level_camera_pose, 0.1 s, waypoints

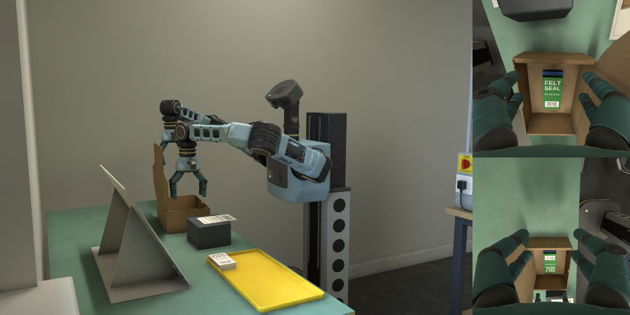R -270 244 1769, 1 100 0, 95 -1 32, 62, tips 19 -39 131, 19 39 131, -19 39 131, -19 -39 131. L -174 323 1484, -1 100 0, -94 -1 -33, 88, tips 19 52 131, 19 -52 131, -19 -52 131, -19 52 131. Base. Camera 456, 0 13 99, 100 1 0
R432561692501600500595499532062t500500500i500500500m500500500r500500500 L456581621499600500406499467088t500500500i500500500m500500500r500500500 B500500500

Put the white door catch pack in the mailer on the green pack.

Rr500499500 L471578583500600500405500468088t500501500 B500499500
